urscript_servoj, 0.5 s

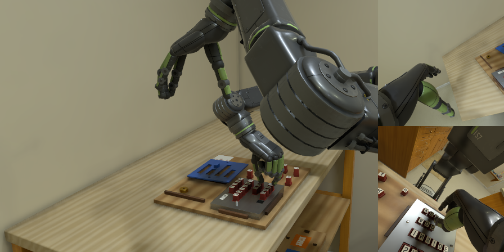R joints 82 18 -87 85 117 -100 -104, 379 -40 75, 1 -1 -100, -99 11 -1, 9, tips 15 29 124, 15 64 125, 6 43 72, -10 41 64, -21 39 59. L joints 116 58 -73 109 -93 100 -130, 443 255 369, 0 0 -100, -100 0 0, 96, tips 15 12 123, 21 -106 124, 4 -106 125, -13 -107 122, -28 -104 102. Torso joints 420. Base. Camera 147 936 515, 40 -87 -27, -91 -41 -5
servoj([1.4322, 0.3147, -1.5206, 1.4830, 2.0472, -1.7418, -1.8128]) # right
rq_move(230) # right
set_thumb([0.015, 0.029, 0.124]) # right
set_index([0.015, 0.064, 0.125]) # right
set_middle([0.006, 0.043, 0.072]) # right
set_ring([-0.010, 0.041, 0.064]) # right
set_little([-0.021, 0.039, 0.059]) # right
servoj([2.0333, 1.0039, -1.2714, 1.8998, -1.6184, 1.7396, -2.2651]) # left
rq_move(0) # left
set_thumb([0.015, 0.012, 0.123]) # left
set_index([0.021, -0.106, 0.124]) # left
set_middle([0.004, -0.106, 0.125]) # left
set_ring([-0.013, -0.107, 0.122]) # left
set_little([-0.028, -0.104, 0.102]) # left
set_torso([0.420])
set_base([0.000, 0.000, 0.0000])

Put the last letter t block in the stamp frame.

servoj([1.5643, 0.6795, -1.7020, 1.7962, 2.0529, -1.8210, -2.1818]) # right
rq_move(227) # right
set_thumb([0.015, 0.028, 0.124]) # right
set_middle([0.006, 0.043, 0.074]) # right
set_ring([-0.010, 0.041, 0.065]) # right
servoj([2.0369, 1.0019, -1.2697, 1.8930, -1.6165, 1.7431, -2.2694]) # left
set_torso([0.418])
set_base([0.000, 0.000, -0.0001])
